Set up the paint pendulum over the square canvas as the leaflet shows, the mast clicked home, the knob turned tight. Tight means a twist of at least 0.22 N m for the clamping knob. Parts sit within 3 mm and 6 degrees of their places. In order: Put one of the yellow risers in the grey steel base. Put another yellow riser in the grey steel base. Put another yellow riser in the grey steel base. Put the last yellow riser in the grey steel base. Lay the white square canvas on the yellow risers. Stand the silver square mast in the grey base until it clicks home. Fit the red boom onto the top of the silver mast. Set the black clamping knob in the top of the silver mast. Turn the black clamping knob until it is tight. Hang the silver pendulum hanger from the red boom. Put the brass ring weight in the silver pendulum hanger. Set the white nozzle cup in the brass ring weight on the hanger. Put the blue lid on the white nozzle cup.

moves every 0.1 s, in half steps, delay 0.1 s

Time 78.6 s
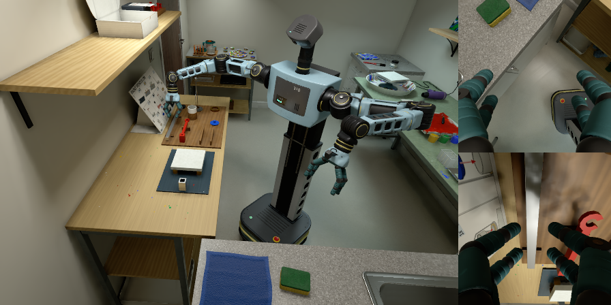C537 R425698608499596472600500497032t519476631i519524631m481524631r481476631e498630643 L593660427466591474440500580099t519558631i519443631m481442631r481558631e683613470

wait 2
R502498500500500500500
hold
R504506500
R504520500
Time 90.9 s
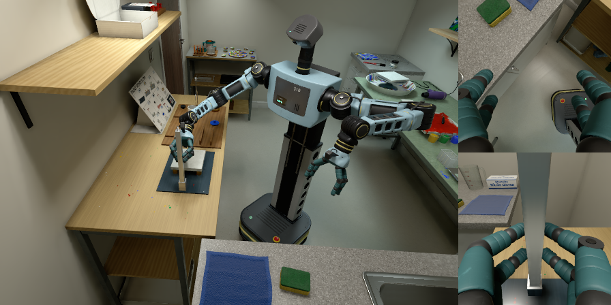C537 R458675473496528404400499504013t519485630i519515630m481514630r481485630e493664595 L593661427466591474440500580099t519558631i519443631m481442631r481558631e683613470

R500518502502502500500
R500520502
R498522502
hold
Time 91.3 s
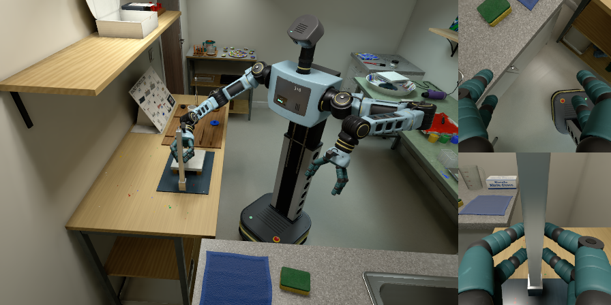C537 R458675473495528404400499505013t519485630i519515630m481514630r481485630e493664595 L594661427466591474440500580099t519558631i519443631m481442631r481558631e683613470

Rt500524487i500464476m500464476r500536476
hold
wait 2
R500512504
R500506504
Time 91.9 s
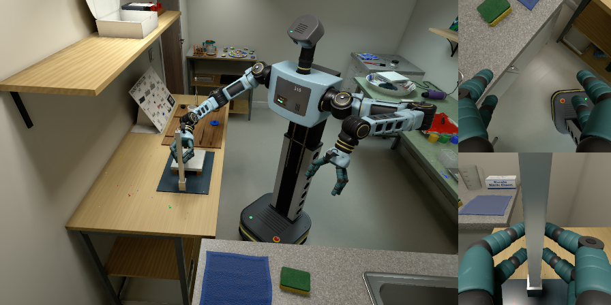C537 R458675473494528404400499505013t519486629i519515630m481515630r481485630e493664595 L594661427466591474440500580099t519558631i519443631m481442631r481558631e683613470

R500498504
R500492506
R500492506
hold
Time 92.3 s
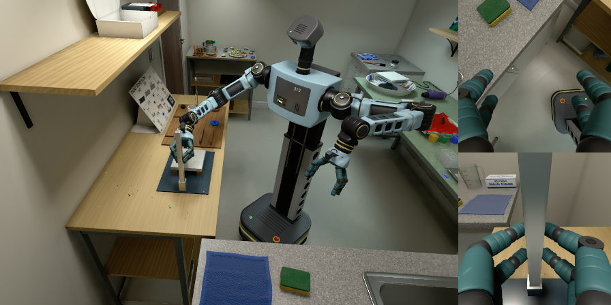C537 R458675473495529405400499505013t519486630i519515630m481515630r481485630e493664595 L593661427466591474440500580099t519558631i519443631m481442631r481558631e683613470

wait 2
R500494506
R500498506t500518491i500471484m500471484r500529484
Rt500506498i500490496m500490496r500511496
Rt500499500i500501500m500501500r500499500
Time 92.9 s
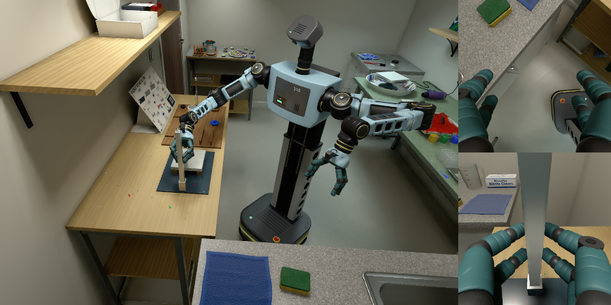C537 R458675473495529405400499505014t519485630i519515630m481515630r481485630e493664596 L593661427466591474440500580099t519558631i519443631m481442631r481558631e683613470

Rt500497500i500503500m500503500r500497500
R500498504t500495500i500505500m500505500r500495500
Rt500491500i500509500m500509500r500491500
Rt500492501
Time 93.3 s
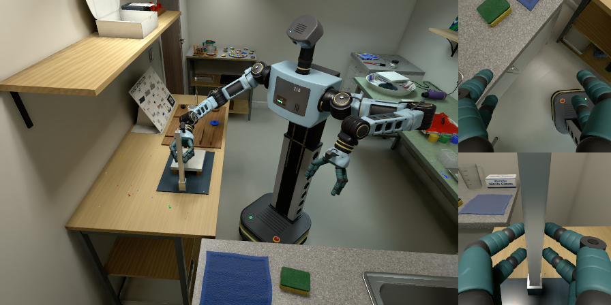C537 R458675473495529404400499505022t519481630i519519630m481519630r481481630e493664596 L593661427466591474440500580099t519558631i519443631m481442631r481558631e683613470

Ri500506501
R502500504
R503498514r500499501
R502494530
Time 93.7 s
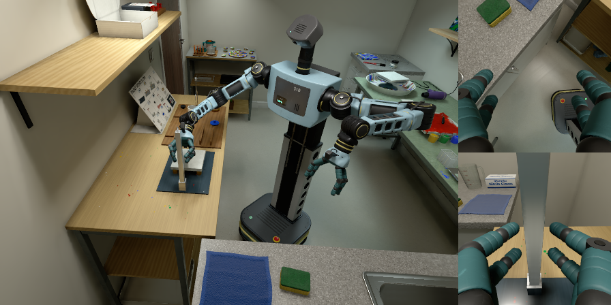C537 R458675474495529405400499505036t519474631i519526631m481526631r481474630e493664596 L593661427466591474440500580099t519558631i519443631m481442631r481558631e683613470

R504490554
R504488572t500504500i500495500m500496500r500505500
R506488572
R505490558t499500500i500499499m500500501r500502499
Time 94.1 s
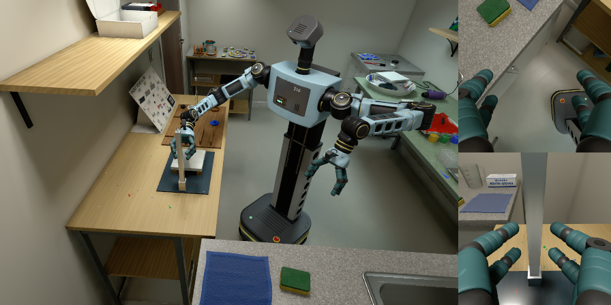C537 R458674481494529405400499506033t519476631i519525631m481525631r481476631e493663605 L593661427466591474440500580099t519558631i519443631m481442631r481558631e683613470

R503494536t500507499i500489497m500490498r500512497
R501496518500498500500t500500501i500499500m500499500r500501500
Rt500507498i500489497m500489497r500511497
Rt500498500i500503501m500502501r500496501
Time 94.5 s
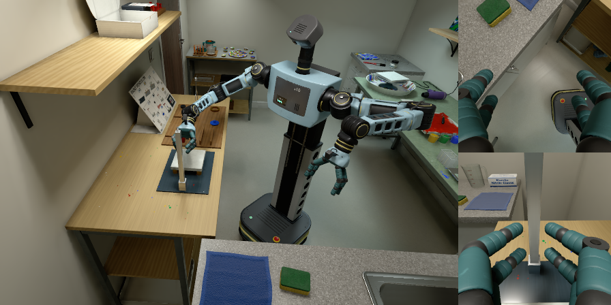C537 R459673487495529404400499505023t519479631i519519630m481519630r481482630e493662609 L593661427466591474440500580099t519558631i519443631m481442631r481558631e683613470

Rt500499500
hold
R502496502 L500496504
R502486502e500488498 L500486502e498488498
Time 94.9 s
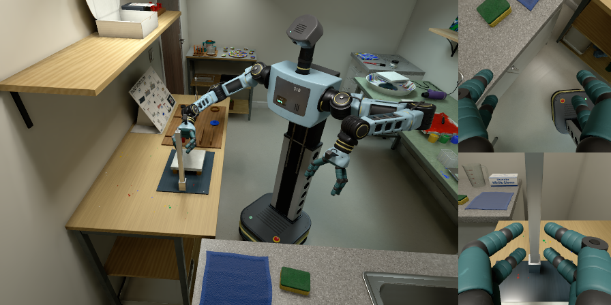C537 R459673487495529404400499505026t519479631i519520630m481520631r481480631e493662610 L593661427466591474440500580099t519558631i519443631m481442631r481558631e683613470

R502470502e500472498 L500470502e498472498
R500454502e500456498 L502454502e498458498
R500438502e498444498 L502438502e498450498
R500434502e498442498 L502436504e498448498
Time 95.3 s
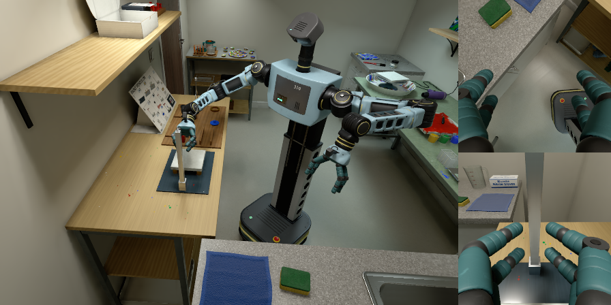C537 R459668487495529404400499505026t519479631i519521631m481521631r481479631e493656610 L593656427466591474440500580099t519558631i519443631m481442631r481558631e683607470

R502438502e498444498 L500438502e498448496
R502442502e500446498 L500442502e498448496
R502444502e500446498 L500444502e498446498
R500444502e500446498 L502444502e500448498
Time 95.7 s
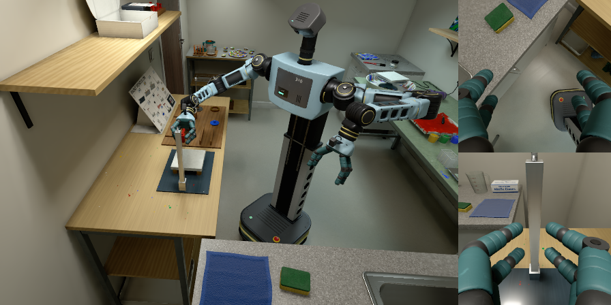C537 R459658487495529404400499505026t519479631i519521631m481521631r481479631e492647610 L593646427466591474440500580099t519558631i519443631m481442631r481558631e683599470

R500446502e500446498 L502446504e500448498
R500444504e500446498 L502444504e500448498
R502444504e500446498 L502444504e498446498
R502444502e500446498 L500444502e498446498
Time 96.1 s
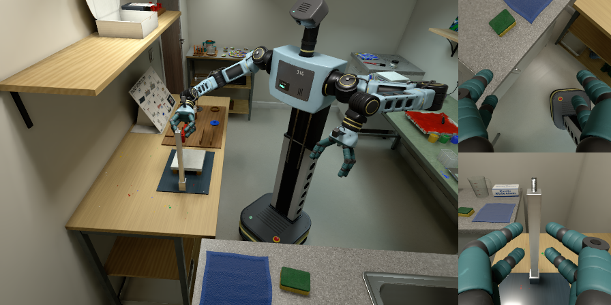C537 R459649487495529404400499505026t519479631i519521631m481521631r481479631e492638610 L593637427466591474440500580099t519558631i519443631m481442631r481558631e683590470

R502448502e500448498 L500446502e498446498
R500452502e502450498 L500452502e498448498
R500464502e504456498 L502464502e500452498
Le500470498
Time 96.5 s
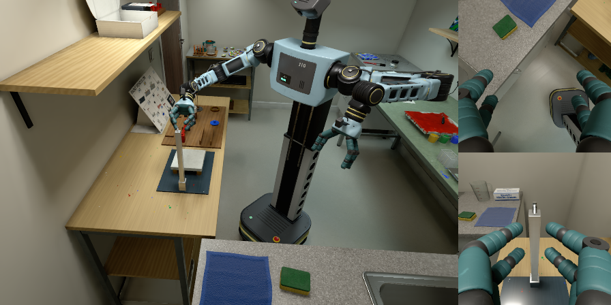C537 R459641487495529405400499505026t519479631i519521631m481521631r481479631e492630610 L593629427466591474440500580099t519558631i519443631m481442631r481558631e683581470

R502490502
hold
hold
hold
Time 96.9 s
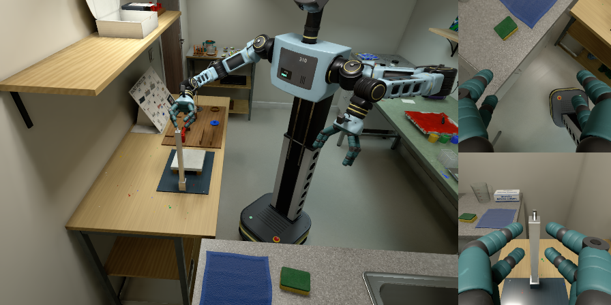C537 R459639487495529405400499505026t519479631i519521631m481521631r481479631e493628609 L593627427466591474440500580099t519558631i519443631m481442631r481558631e683580470

R499504514502500500500
R498512528506500500500
R494528555516500499500
R490542579524500498500
R486554599532500497500
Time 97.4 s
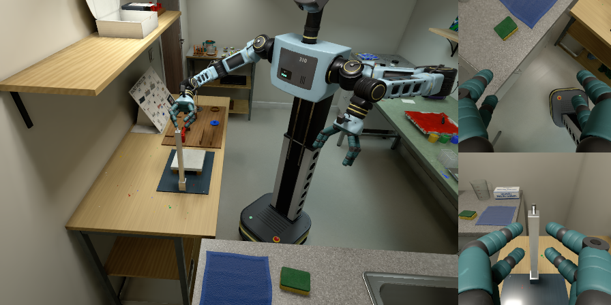C537 R458642492495534406400499505026t519479631i519521631m481521631r481479631e493627615 L593627427466591474440500580099t519558631i519443631m481442631r481558631e683580470

R485564614536500497500
R484568620538500497500
R482570624540500497500
R482570624540500499500
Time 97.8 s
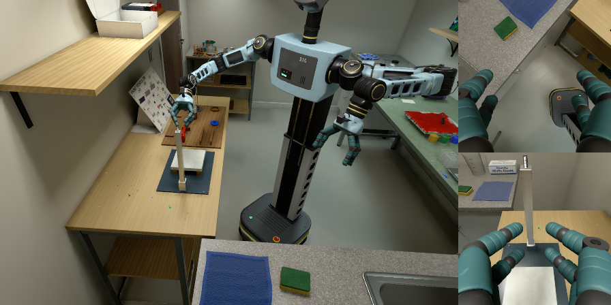C537 R455653510495551414400500505026t519479631i519521631m481521631r481479631e494620626 L593627427466591474440500580099t519558631i519443631m481442631r481558631e683580470

R482570624540500499500
R482572624540500497500
R482572626542500497500
R482572624542500497500
